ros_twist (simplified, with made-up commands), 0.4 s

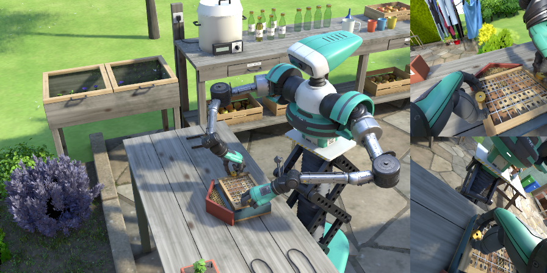R 423 -91 101, 0 0 -100, -94 33 0, 23, tips 15 27 125, 24 64 126, 7 65 125, -10 41 66, -22 39 59. L 481 106 97, -7 -50 -86, -95 29 -9, 52, tips 16 -13 124, 24 -80 126, 7 -80 125, -10 -40 66, -21 -39 59. Base. Camera 1414 1174 1263, -48 -71 -52, -82 57 -4

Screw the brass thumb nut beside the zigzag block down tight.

right_twist: {linear: {x: 0.000, y: 0.000, z: -0.002}, angular: {x: 0.00, y: 0.00, z: -0.24}}
right_gripper: {position: 0.006}
right_thumb: {thumb_x: 0.001, thumb_y: 0.025, thumb_z: -0.007}
right_index: {index_x: -0.002, index_y: -0.005, index_z: -0.002}
right_middle: {middle_x: -0.001, middle_y: -0.003, middle_z: -0.002}
right_ring: {ring_x: 0.000, ring_y: 0.000, ring_z: -0.007}
right_little: {little_x: 0.002, little_y: -0.001, little_z: -0.005}
left_twist: {linear: {x: 0.000, y: 0.000, z: 0.000}, angular: {x: 0.00, y: 0.00, z: 0.00}}
left_gripper: {position: 0.055}
left_thumb: {thumb_x: 0.000, thumb_y: 0.000, thumb_z: 0.000}
left_index: {index_x: 0.000, index_y: 0.000, index_z: 0.000}
left_middle: {middle_x: 0.000, middle_y: 0.000, middle_z: 0.000}
left_ring: {ring_x: 0.000, ring_y: 0.000, ring_z: 0.000}
left_little: {little_x: 0.000, little_y: 0.000, little_z: 0.000}
cmd_vel: {linear: {x: 0.000, y: 0.000}, angular: {z: 0.000}}
